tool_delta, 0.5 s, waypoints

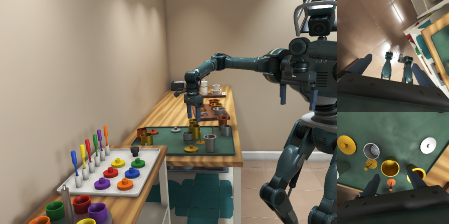R 102 428 1454, 0 100 -1, -44 1 90, 73. L 456 285 1063, 0 100 0, -53 0 85, 110. Base. Camera 536, -2 26 97, 100 7 0

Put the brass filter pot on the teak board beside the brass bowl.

R504493543 L500500500 B500500500
